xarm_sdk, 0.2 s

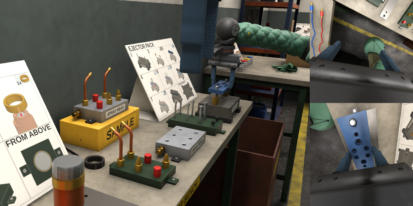R 533 -430 124, 0 -1 -100, 98 -17 0, 58. L 515 451 351, 0 0 -100, 0 -100 0, 110. Camera 465 835 403, 25 -93 -28, -96 -27 4
right.set_servo_cartesian([533.2, -429.9, 123.9, -179.9, 0.6, 80.0])
right.set_gripper_position(448)
left.set_servo_cartesian([515.1, 451.4, 351.3, -179.9, 0.1, 0.0])
left.set_gripper_position(850)

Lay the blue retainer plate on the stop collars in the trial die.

right.set_servo_cartesian([533.1, -430.4, 111.1, -179.9, 0.6, 80.0])
right.set_gripper_position(374)
left.set_servo_cartesian([514.8, 451.2, 351.6, -180.0, 0.1, 0.0])
